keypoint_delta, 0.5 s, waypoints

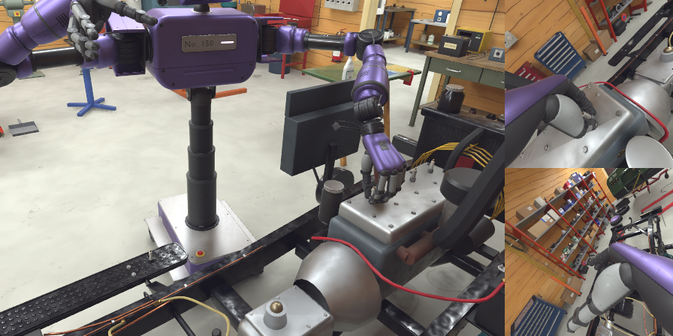R -357 184 1141, 80 27 -54, -59 14 -79, 168, tips 26 -19 216, 37 182 218, 7 183 219, -22 184 213, -49 181 180. L 500 783 1266, -1 100 0, -40 0 92, 10, tips 26 -63 217, 37 -99 219, 6 -100 219, -22 -96 213, -48 -99 191. Camera 1677, 2 47 88, 100 -5 0

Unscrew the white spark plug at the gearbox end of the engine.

R500501500501499501502499500t500500500m500500500r500500500 L501498493496500482509500523t503480493i499510496m501506497r500499500l500500500
